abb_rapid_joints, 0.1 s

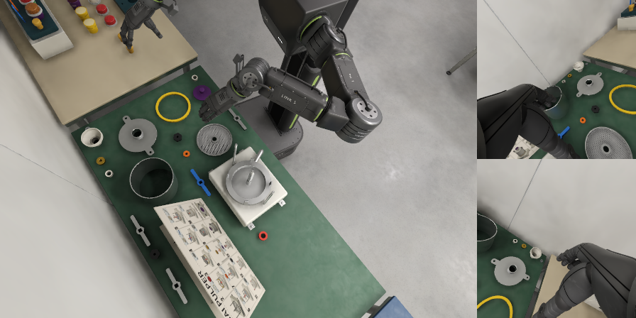R joints 115 20 -94 83 80 -81 65, 591 -25 1186, 0 0 -100, 100 0 0, 81, tips 13 -10 103, 18 89 104, 3 89 105, -11 90 102, -24 88 86. L joints 120 72 -106 126 82 -66 60, 467 231 1103, -5 -20 -98, -100 2 4, 81, tips 13 10 103, 18 -89 104, 3 -90 105, -11 -90 102, -24 -88 86. Torso joints 732. Base. Camera 655 651 1844, -22 -29 -93, -90 44 7
T_ROB_R: MoveAbsJ [115.3,19.6,-94.4,83.3,79.9,-80.6,65.0], vmax, fine, tool0;
T_ROB_R: g_MoveTo 80.6;
T_ROB_R: Set_thumb [12.5,-10.3,103.3];
T_ROB_R: Set_index [17.8,89.0,104.3];
T_ROB_R: Set_middle [3.3,89.5,105.3];
T_ROB_R: Set_ring [-10.6,89.9,102.2];
T_ROB_R: Set_little [-23.7,87.8,85.8];
T_ROB_L: MoveAbsJ [119.8,72.0,-105.6,125.7,82.4,-66.3,59.8], vmax, fine, tool0;
T_ROB_L: g_MoveTo 80.6;
T_ROB_L: Set_thumb [12.6,10.4,103.3];
T_ROB_L: Set_index [17.7,-89.0,104.2];
T_ROB_L: Set_middle [3.3,-89.5,105.2];
T_ROB_L: Set_ring [-10.5,-90.1,102.1];
T_ROB_L: Set_little [-23.7,-87.9,85.7];
Set_torso [731.9];
Set_base [0.0,0.0,0.0];

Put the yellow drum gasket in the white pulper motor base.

T_ROB_R: MoveAbsJ [115.4,19.6,-94.3,83.2,79.9,-80.7,64.9], vmax, fine, tool0;
T_ROB_L: MoveAbsJ [129.5,67.8,-116.4,127.5,79.1,-66.7,63.2], vmax, fine, tool0;
Set_torso [731.0];
